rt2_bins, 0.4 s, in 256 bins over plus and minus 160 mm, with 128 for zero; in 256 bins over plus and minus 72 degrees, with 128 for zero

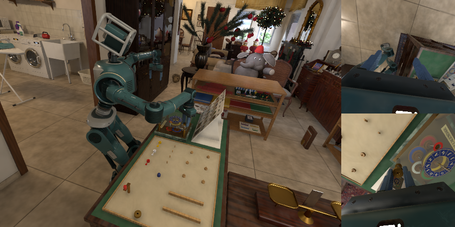R 498 -206 128, 0 0 -100, -54 84 0, 26. L 299 360 240, 0 0 -100, 92 -38 0, 86. Base. Camera 281 -1164 714, 10 88 -47, 99 -7 9

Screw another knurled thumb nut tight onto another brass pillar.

0 127 128 121 129 128 129 255 128 128 128 128 128 128 56 128 128 128
